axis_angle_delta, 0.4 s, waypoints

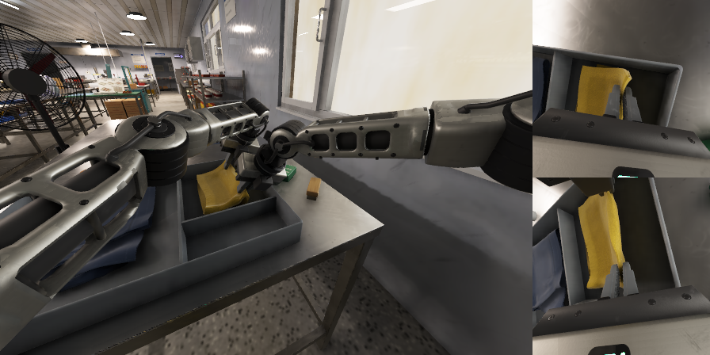R 516 147 58, 27 56 -78, 53 -76 -37, 8. L 645 236 57, 12 50 -86, 53 -77 -37, 7. Base. Head 10 30. Camera 129 16 326, 85 15 -50, 17 -98 0

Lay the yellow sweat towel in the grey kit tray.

right position: 0.3 -0.5 -0.4; rotation: -0.57 -0.82 0.00 0.7; gripper: 0.6
left position: 0.4 -0.5 -0.4; rotation: -0.28 -0.96 0.00 1.1; gripper: 0.4
base: 0.0 0.0 0.0
